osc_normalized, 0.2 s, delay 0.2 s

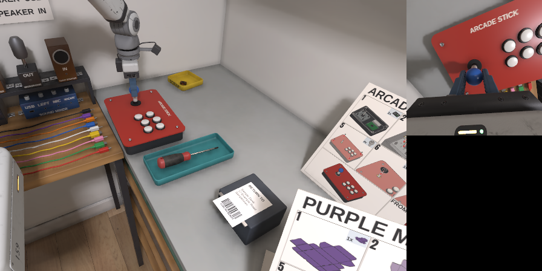R 505 445 102, 1 1 -100, -26 -97 -1, 33. Base. Camera 319 -346 554, 40 66 -63, 88 -48 6

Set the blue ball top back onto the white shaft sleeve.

[0.000, 0.000, 0.000, -0.006, -0.006, -0.707, 1.00, 0.000, 0.000, 0.000]
